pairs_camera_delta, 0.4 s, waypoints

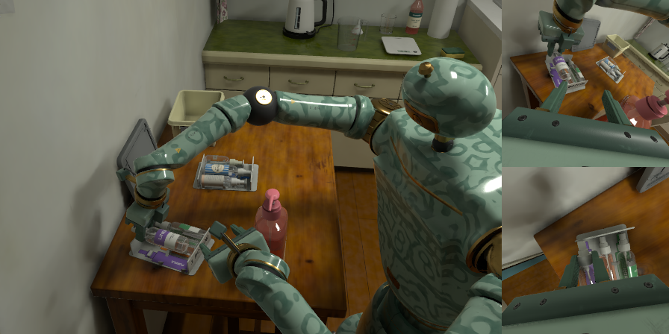R -257 156 1069, -26 71 66, 37 -56 74, 24. L -64 151 926, -40 -15 90, 83 -48 29, 65. Base. Camera 1618, 1 -80 -60

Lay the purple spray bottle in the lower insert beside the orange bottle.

R: position x=+1 y=+8 z=+8 rotation rx=+0.0 ry=-0.2 rz=-0.2 grip=-5 | L: position x=+0 y=+0 z=+0 | base forward=+0 left=+0 turn_left=+0.0
